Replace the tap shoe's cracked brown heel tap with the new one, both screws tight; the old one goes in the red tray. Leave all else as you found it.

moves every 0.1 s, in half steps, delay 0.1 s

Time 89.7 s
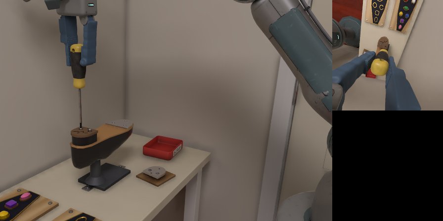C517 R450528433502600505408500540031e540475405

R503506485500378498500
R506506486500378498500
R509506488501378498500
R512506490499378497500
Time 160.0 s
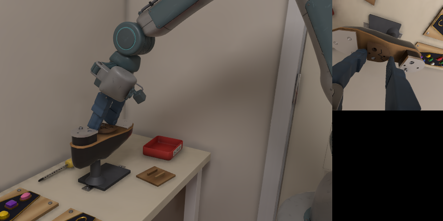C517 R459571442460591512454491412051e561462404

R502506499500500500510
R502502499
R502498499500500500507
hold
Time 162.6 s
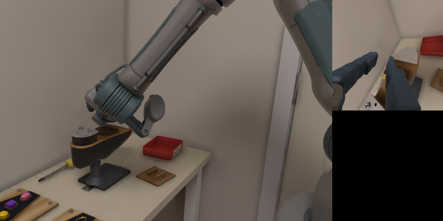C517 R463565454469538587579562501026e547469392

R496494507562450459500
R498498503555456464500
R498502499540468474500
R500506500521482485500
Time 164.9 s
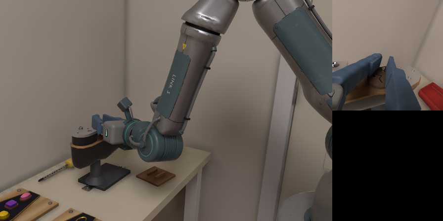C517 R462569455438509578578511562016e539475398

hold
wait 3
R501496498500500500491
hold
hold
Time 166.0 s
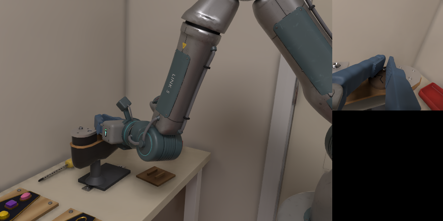C517 R462569455438509578578511562008e539475398

hold
R503496500
R503492500
R502490501
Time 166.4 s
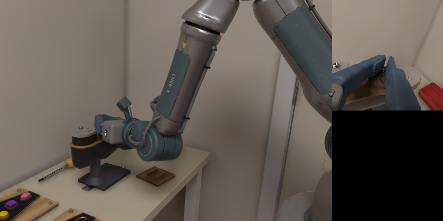C517 R462569454438509578578511562007e539475398

R503486500
R502476494
R500462484
R494458456
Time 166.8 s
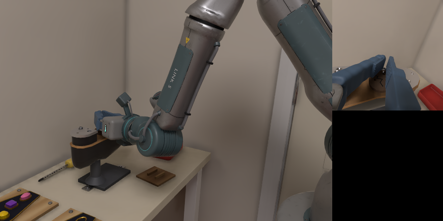C517 R462565454437509577578511562007e541473397

R491460430
R488472415
R488484420499500502500
R491500446
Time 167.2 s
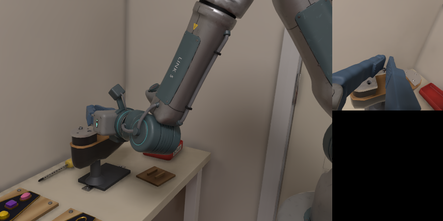C517 R459558439438509578578511562007e546469389

R496510473
R499510492
R503502497
R504498498
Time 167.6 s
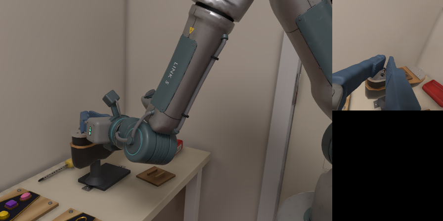C517 R458560433438509578578511561007e544470385

hold
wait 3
R502498501
R502502501
R502506501
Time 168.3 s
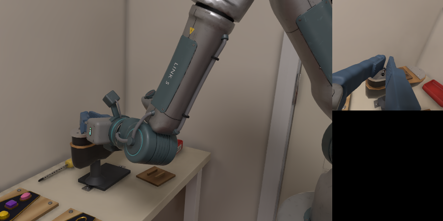C517 R458560433437509577578511562007e544471385

R502508501
R502508501
R504506498
R504502498
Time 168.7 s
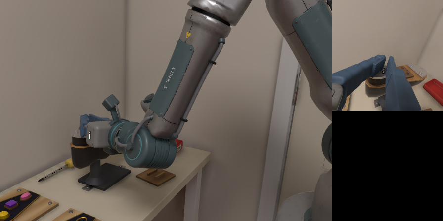C517 R458562433438509578578511562007e542472385

R503498500
R503498500
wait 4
R504494498
R504488498
R503484500
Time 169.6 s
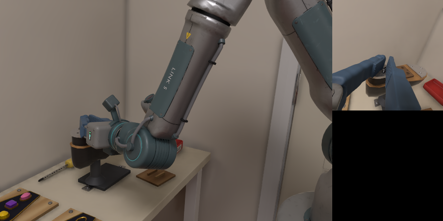C517 R458562433437509577578511562007e543471385

R503486503
R503490503
R502494501
hold
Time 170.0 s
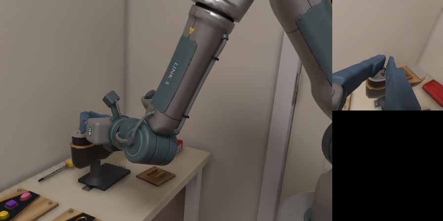C517 R458560433437509577578511562007e544470385

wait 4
R503498503
R503502503
R503508503
R503510503
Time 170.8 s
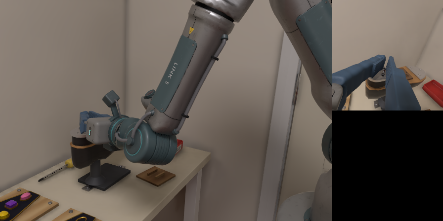C517 R458560433437509577578511562007e544471385

R504508501
R504504498
R503502497
R503498500
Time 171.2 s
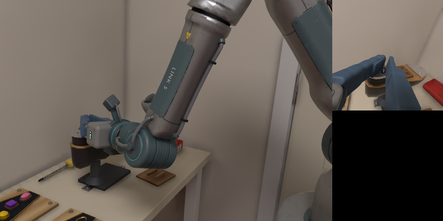C517 R458562433437509578578511562007e542472385

R503498500
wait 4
R504498498
hold
hold
R503498503
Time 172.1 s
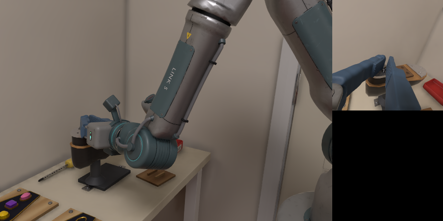C517 R458563433437509577578511562007e542472385

hold
R503498503
R502498501
R500498503
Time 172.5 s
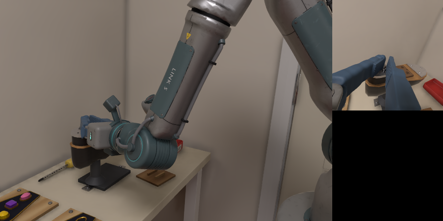C517 R458563433437509578578511562007e542472385

R499498502
R500498500
R498498499
R500498497
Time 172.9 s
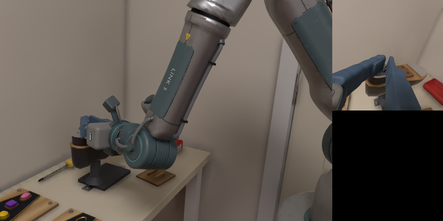C517 R458563433438509578578511562007e542472385

hold
R503498500
R509504502500500500506
hold
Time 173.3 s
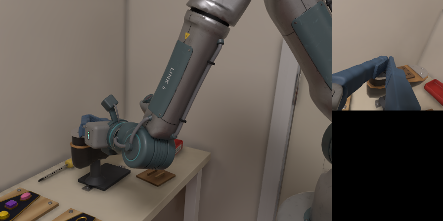C517 R457562433437508577578512562003e542472385

R504504501500500497500
R504502501
hold
R503498500500500500500
hold
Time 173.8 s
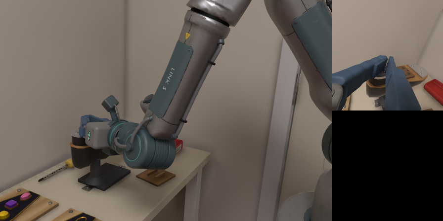C517 R457563433437509577578512562003e542472385

R504498501
hold
hold
hold
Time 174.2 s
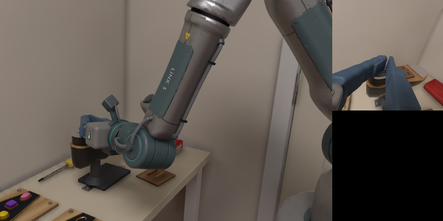C517 R457562433437509577578512562004e542472385

R503498500500500500512
R504500501
R507502501
hold
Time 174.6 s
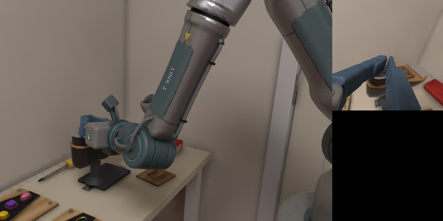C517 R457562433437509577578512562014e542472385

hold
R504498501493506502500
R506492502485514508500
R507488503472530519500
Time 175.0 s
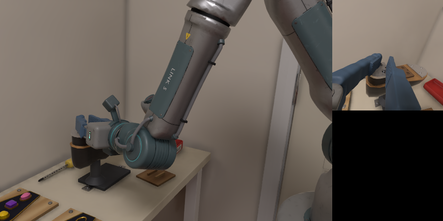C517 R458563433438510578579513560016e542472384

R509490507457544530540
R510496510446554538540
R512500515441560541540
R511504517440562540539
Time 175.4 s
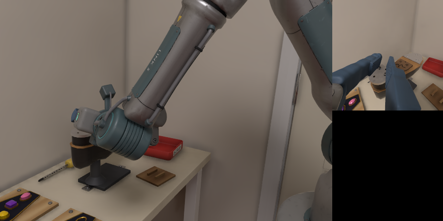C517 R459561434460524589586543527021e544471382

R509504518439562540500
R509504516441560541500
R508504513441560541500
R508506513441560540500
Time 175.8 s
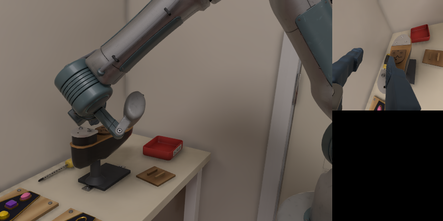C517 R460563438489555583567565465060e544470386

R507506512440560541500
R503506511439560541500
R502504509439560543500
R500504506441560541500
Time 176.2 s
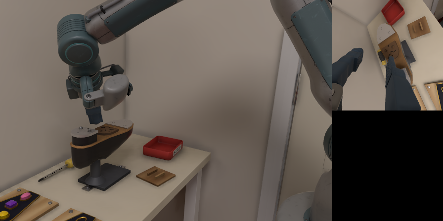C517 R461564441500584554521553418060e547469395

R500502504440560541500
R497502501444556539500
R497502497450550536500
R498504497465534526500
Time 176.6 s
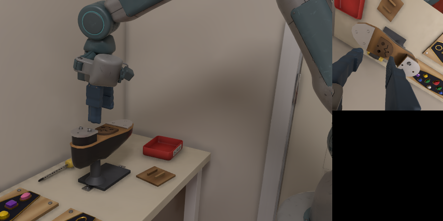C517 R460565442488598516469512406060e553467404

R501510497480518514500
R501510496491508505500
R501506498
hold
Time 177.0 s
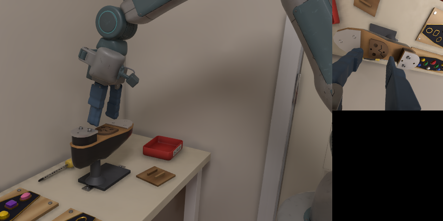C517 R459567441477597502453491412060e555466407

hold
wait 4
R501498498
R501498498499500502500
hold
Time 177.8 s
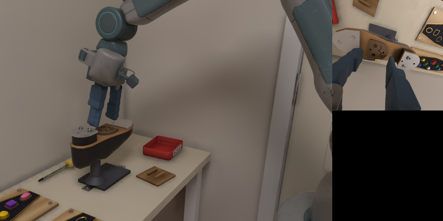C517 R459568441477597502453491412060e555466407

R502498501500500500500
hold
R502506500
R502516499
